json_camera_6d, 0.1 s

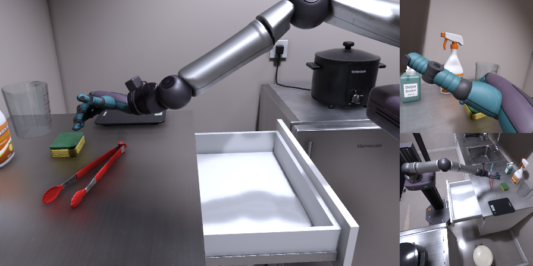R -275 -10 815, -66 75 6, -69 -64 35, 26, tips 123 19 42, 21 56 126, 4 65 126, -12 73 122, -28 89 109. Camera 414, -1 -92 -40
{"arm": {"position": [-0.275, -0.010, 0.815], "rotation": [-0.298, -0.186, -0.936, -0.690, -0.636, 0.346], "gripper": 0.026, "thumb": [0.123, 0.019, 0.042], "index": [0.021, 0.056, 0.126], "middle": [0.004, 0.065, 0.126], "ring": [-0.012, 0.073, 0.122], "little": [-0.028, 0.089, 0.109]}}

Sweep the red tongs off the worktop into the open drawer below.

{"arm": {"position": [-0.283, 0.025, 0.757], "rotation": [-0.235, -0.161, -0.959, -0.690, -0.667, 0.281], "gripper": 0.026, "thumb": [0.123, 0.019, 0.042], "index": [0.021, 0.055, 0.126], "middle": [0.004, 0.065, 0.126], "ring": [-0.012, 0.073, 0.122], "little": [-0.027, 0.089, 0.109]}}
